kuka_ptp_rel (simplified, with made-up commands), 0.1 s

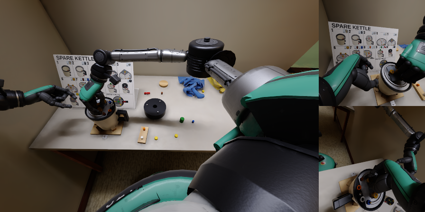R joints 85 28 -91 81 113 -59 -53, 485 14 168, 0 0 -100, -13 99 0, 2, tips 8 34 124, 21 58 125, 7 45 70, -10 42 61, -21 40 56. L joints 59 38 -54 67 110 -60 -7, 575 109 182, -34 -62 -70, -87 49 -1, 22, tips 15 -21 124, 15 -72 125, 6 -43 74, -10 -40 66, -21 -39 60. Torso joints 316. Base. Head -32 48. Camera 91 -42 567, 52 -35 -77, -53 -85 3

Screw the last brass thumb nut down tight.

R: GRIP(0.0)
R: SET_thumb({thumb_x 1.3, thumb_y 0.3, thumb_z -0.5})
R: SET_index({index_x -1.0, index_y 0.1, index_z -0.1})
L: GRIP(21.7)
